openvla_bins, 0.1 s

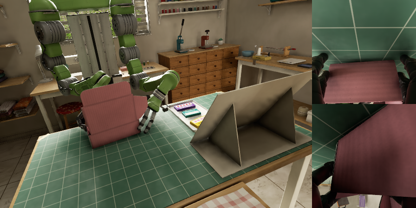R -298 118 787, -11 93 -34, 97 2 -26, 26, tips 19 -29 134, 18 13 129, -18 20 128, -18 -13 127. L -83 87 860, -60 80 11, 32 36 -88, 126, tips 19 72 147, 18 -72 146, -18 -74 146, -18 72 147. Base. Camera 453, -9 -91 -41

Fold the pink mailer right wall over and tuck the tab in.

128 128 128 128 128 128 23 128 128 128 128 128 128 128 128 128 128 127 128 128 128 128 128 128 128 254 128 128 128 128 128 128 128 128 128 128 128 128 128 128 128
